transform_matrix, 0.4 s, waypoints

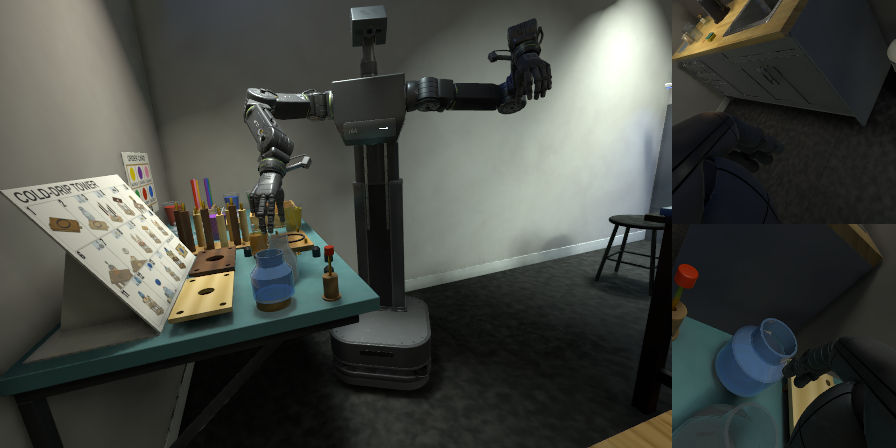R 682 -159 879, 0 0 -100, 100 7 0, 81, tips 13 -10 103, 20 89 104, 5 90 105, -9 34 62, -18 32 63. L 354 445 1129, 0 0 -100, -100 0 0, 81, tips 13 10 103, 18 -89 104, 3 -90 105, -11 -90 102, -24 -88 86. Base. Camera 1310 140 1032, -94 -23 -24, -22 97 -7
right matrix: -0.071 0.997 0.002 0.682 0.997 0.071 -0.004 -0.159 -0.004 0.001 -1.000 0.879; gripper: 0.081; thumb: 0.013 -0.010 0.103; index: 0.020 0.089 0.104; middle: 0.005 0.090 0.105; ring: -0.009 0.034 0.062; little: -0.018 0.032 0.063
left matrix: -0.001 -1.000 -0.002 0.354 -1.000 0.001 -0.002 0.445 0.002 0.002 -1.000 1.129; gripper: 0.081; thumb: 0.013 0.010 0.103; index: 0.018 -0.089 0.104; middle: 0.003 -0.090 0.105; ring: -0.011 -0.090 0.102; little: -0.024 -0.088 0.086
base: 0.000 0.000 0.000

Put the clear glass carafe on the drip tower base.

right matrix: -0.071 0.997 0.001 0.681 0.997 0.071 -0.004 -0.160 -0.004 0.001 -1.000 0.874; gripper: 0.077; thumb: 0.013 -0.004 0.104; index: 0.020 0.081 0.105; middle: 0.005 0.083 0.105; ring: -0.009 0.034 0.056; little: -0.018 0.032 0.051
left matrix: -0.001 -1.000 -0.002 0.354 -1.000 0.001 -0.001 0.445 0.001 0.002 -1.000 1.129
